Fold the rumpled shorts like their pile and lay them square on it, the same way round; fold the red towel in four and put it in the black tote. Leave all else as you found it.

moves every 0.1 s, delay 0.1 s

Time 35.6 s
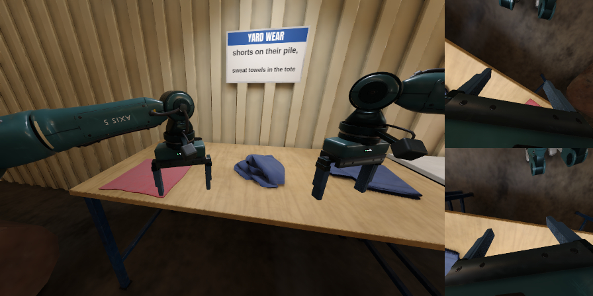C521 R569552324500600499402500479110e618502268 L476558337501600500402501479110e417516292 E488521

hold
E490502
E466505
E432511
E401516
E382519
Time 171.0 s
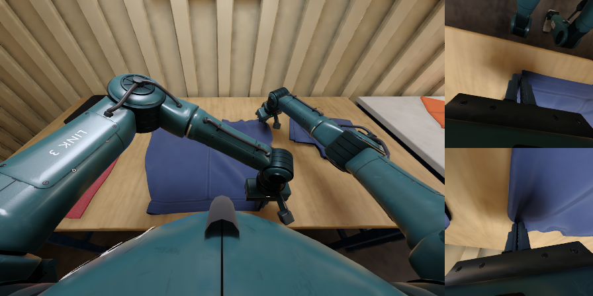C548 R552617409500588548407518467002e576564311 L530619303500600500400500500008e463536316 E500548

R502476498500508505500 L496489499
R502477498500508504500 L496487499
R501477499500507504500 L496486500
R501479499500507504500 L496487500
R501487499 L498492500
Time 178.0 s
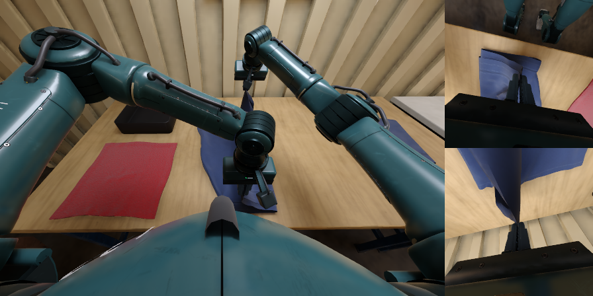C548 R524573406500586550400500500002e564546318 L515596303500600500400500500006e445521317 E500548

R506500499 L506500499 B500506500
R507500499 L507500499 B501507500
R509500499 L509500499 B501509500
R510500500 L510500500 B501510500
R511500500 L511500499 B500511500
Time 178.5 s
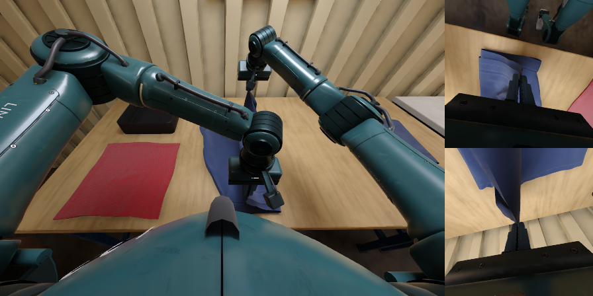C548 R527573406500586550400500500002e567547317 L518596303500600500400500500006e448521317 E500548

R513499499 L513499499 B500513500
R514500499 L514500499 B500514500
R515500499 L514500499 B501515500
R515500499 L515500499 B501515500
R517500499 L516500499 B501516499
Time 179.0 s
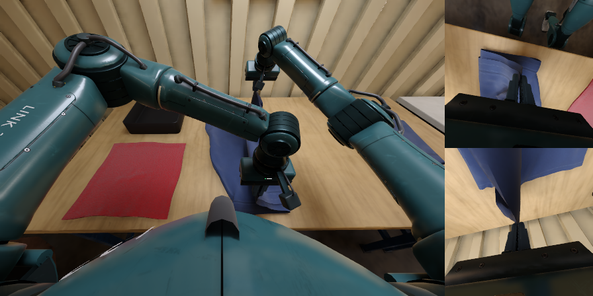C548 R535573406500586550400500500002e572548316 L526596302500600500400500500006e455522317 E500548

R516500499 L517500499 B501516499
R517499499 L517499499 B501516500
R516500499 L517500499 B501516500
R517500499 L516500499 B501517500
R516500499 L516500499 B501517500
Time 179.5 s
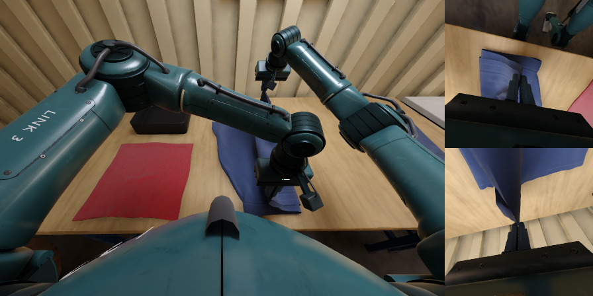C548 R544573405500586550400500500002e578550315 L534596302500600500400500500006e463524315 E500548

R516500499 L515500499 B500516500
R515500499 L515500499e514499495 B500515500
R515499499 L514500499 B501514500
R513499499 L513500500 B501513500
R512500500 L512500500 B501512500
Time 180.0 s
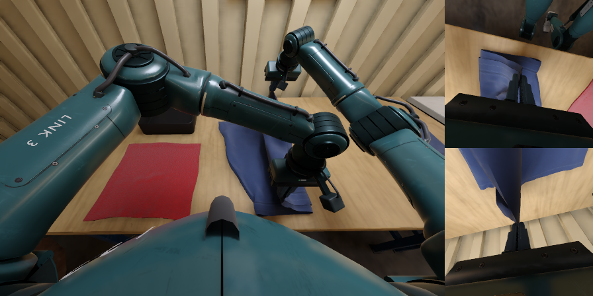C548 R552572405500586550400500500002e584550313 L543596301500600500400500500006e471525313 E500548

R511500499 L511499499 B500511500
R509500499 L509499499 B500509499
R508500499 L508500499 B500508499
R507500500 L507500499 B501506500
R505500500 L505500500 B501505501
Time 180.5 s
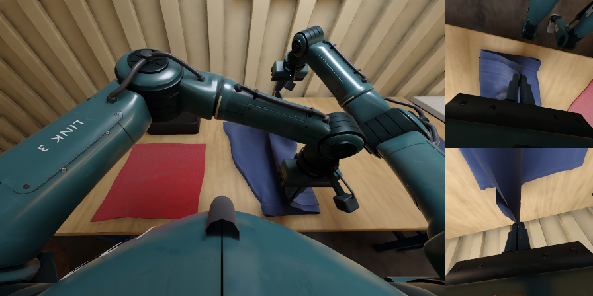C548 R557572405500586550400500500002e587551312 L548596301500600500400500500006e476526311 E500548

R503500500 L503500500 B500503500
hold
L501500499
hold
hold
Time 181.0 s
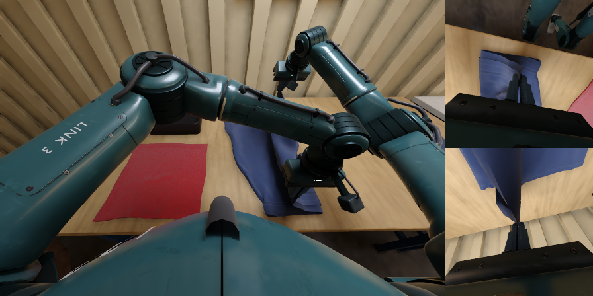C548 R559572404500587550400500500002e588551311 L550596301500600500400500500006e477526310 E500548

R500500500
hold
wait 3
R498501500
R490506500 L498502500500500497500
R481511501 L497505500500500494500
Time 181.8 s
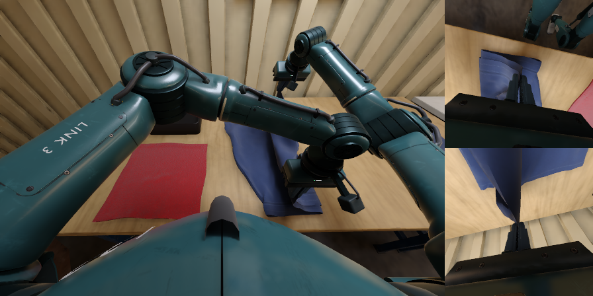C548 R558573405500587550400500500002e587551311 L550596301501600500400501500006e477526310 E500548

R477514501 L496506500500500493500
R477515501 L496506499500500494500
R477514500 L496505499500500494500
R477514500 L496505499500499493500
R476515501 L495505500500499493500
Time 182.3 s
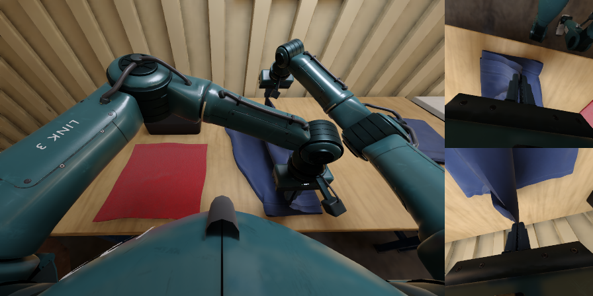C548 R546580405500587550400500500002e581554313 L548599301513599500401513500006e470528314 E500548

R476515501 L496506500500500493500
R477514501 L496506499500500493500
R478514501 L496505499500500493500
R479516501501500499500 L496506500500500493500
R481517500501501497500 L495508500499500492500
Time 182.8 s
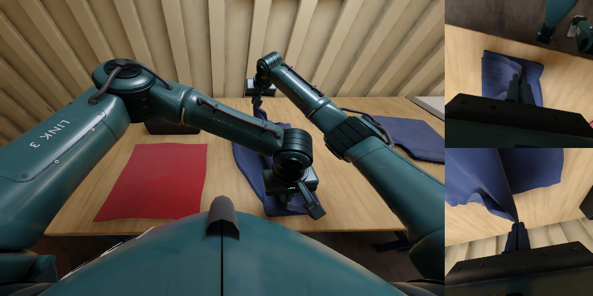C548 R534588405500586550400500500002e573557314 L545602301526597500403526500006e462530316 E500548

R483517501501502497500 L495508500499500491500e481507504
R482517501502502497500 L495508500500500491500e482504503
R483517500502502497500 L496508499500500491500e484507502
R483517500501502497500e482502501 L496507499500500491500e482511502
R483517501501502496500e479498501 L495507500500500491500
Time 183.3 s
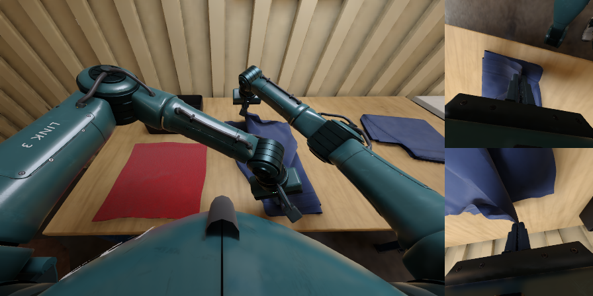C548 R524597406507585552400506504002e564559315 L543605301541591500409541500006e452533318 E500548

R482517501502502496500 L495507500500500491500
R483518500502502497500 L495508500500500491500
R484515500501502497500 L496507500500500492500
R490509500 L497504499500500495500
R496503500
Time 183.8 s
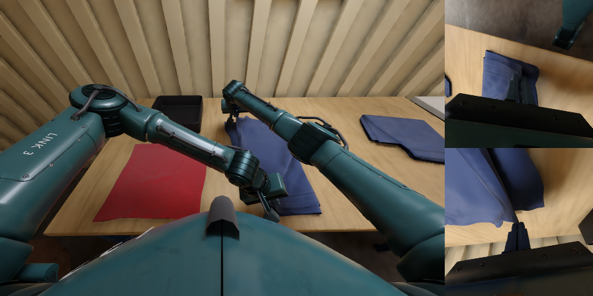C548 R516606406515583554401512507002e553561314 L541610301555584500416555500006e442541319 E500548

hold
hold
L500500500
hold
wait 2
R498503502501500500500 L499502500
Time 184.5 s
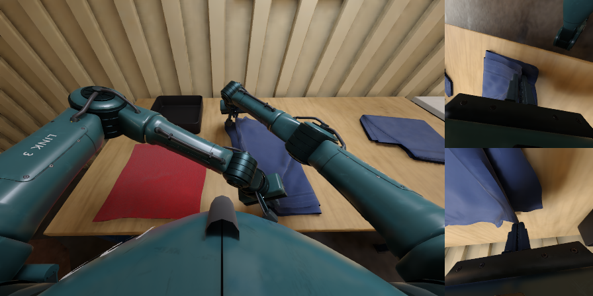C548 R515607406515583554401512508002e551561314 L540610301555583500417555500006e441542319 E500548

R496507504 L498504500
R494509504501500501500 L498505500
R495508504 L498505499
R495509503501499501500 L498505499
R495508504501499501500 L497504499
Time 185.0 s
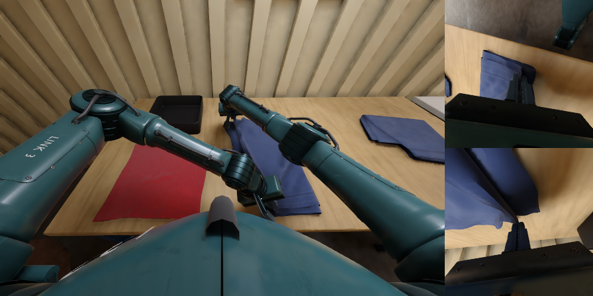C548 R513611408514582555401511508002e547561314 L539613300555583500417555500006e441544318 E500548

R495508504 L497504499e500498500
R495507504501500501500 L498504499e499500500
R497505503 L499502500e498501500
hold
hold
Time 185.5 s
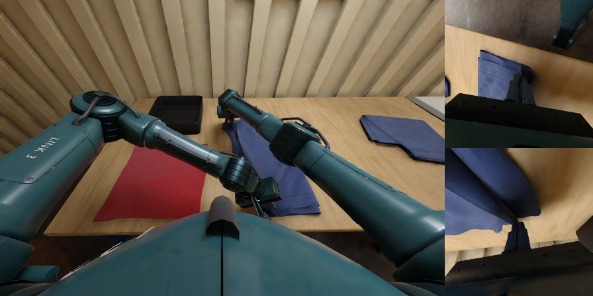C548 R511614409512582556401510507002e541559313 L538615300555583500417555500006e440544318 E500548

hold
hold
R499499500500499500511 L498498499500500500510
R498497500500499500524 L496496499500500500525
R498496500500500500500 L495495501
R497494500500500500513 L495494501500500500514
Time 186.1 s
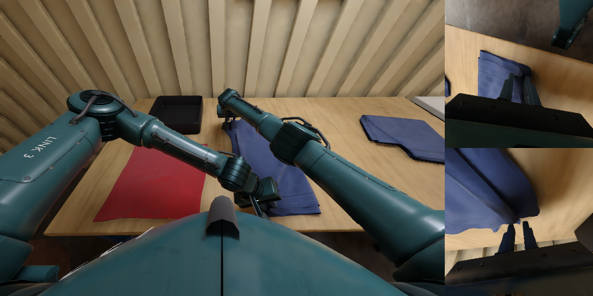C548 R510613409512582556401510506026e541559313 L537613300555583500417555500030e438543318 E500548

R498490498 L491490500
R500486495 L487487500
R501485494 L485486500
R501485494500500500510 L484485501500500501505
R503485492499499502500 L482480503500500505500
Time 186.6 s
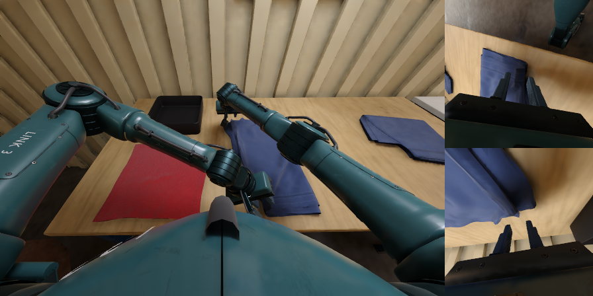C548 R510607407512582556401510506035e546560314 L531607300555583500417555500039e433540318 E500548

R506484489497498504500 L480475506500500510505e495462498
R509484487496498505500 L480474507500500513500
R508483487497497504500 L480473508500500513505
R508484487497497504500 L479473508500500513500
R507484488497497504500 L481474507500500512500
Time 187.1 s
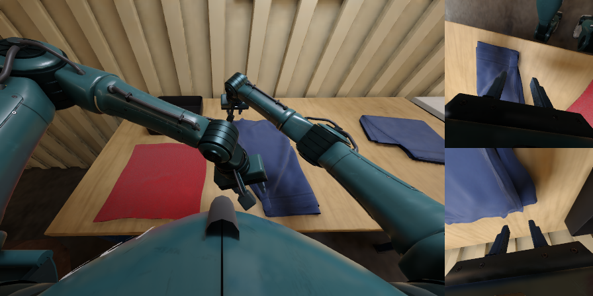C548 R514598401504585553400503502041e558562314 L520594303539592500408539499050e429524316 E500548

R505490493 L489484503500501508500
R502497498499500501500 L496495501
hold
hold
hold
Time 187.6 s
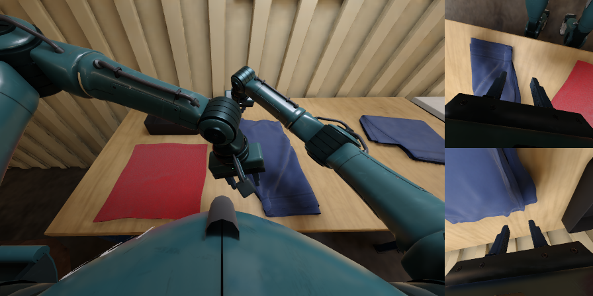C548 R515595398500586550400500500041e564562314 L516588305530595500405530500050e428517315 E500548

hold
R507499494497500500505 L483501511501499502510
R515498487495500500510 L465501521503499504500
R519498484494500500500e522501497 L457500525503500505500
R519498484494500500505 L458500524503500505500e468496486
R519498484494500500500 L459501524503500506500
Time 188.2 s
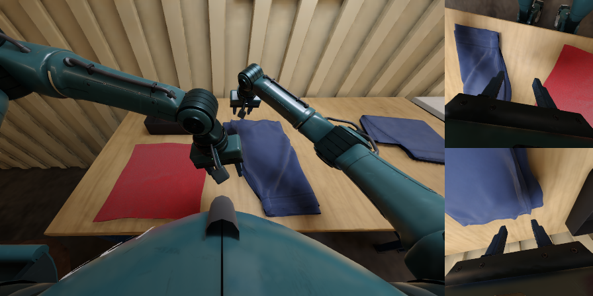C548 R522594393500589545400500500055e569562313 L502588313525597504403525501060e418516312 E500548

R519498484494500500505 L458500524504500506500
R519498484494500500500 L458500524504499505500
R518498484494500500500 L460501525504499505500
R512501480494500500500 L470504532503499506500e488500493
R507503476494500500500 L481507539502500506500e502501502
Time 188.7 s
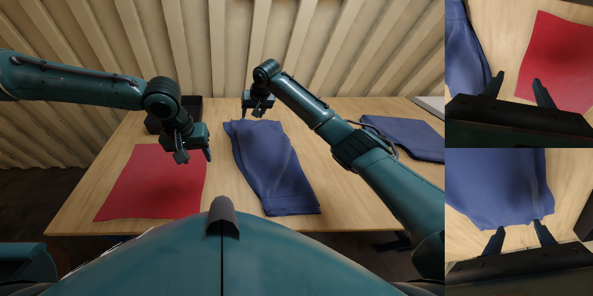C548 R532593383500594534400500500060e580564310 L479588328515598511401515501060e402516304 E500548

R505504474494500500500 L486509542502500506500e507503506
R504504474493500500500 L486510542503499505500e509505507
R504504474493500500500 L486509542503499505500
R504503474493500500500 L486509543503499505500
R504504474493500500500 L486509543503499505500
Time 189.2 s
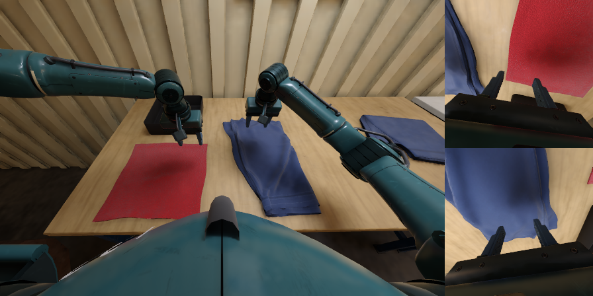C548 R534594370500597524400500500060e585567307 L472593349506599514400506501060e405518306 E500548

R504503476494500500500e510500495 L487508539502499505500
R502502485496500500500e508497498 L492505524502500503500
R501501494 L497502508
R500500499 L500500501
hold
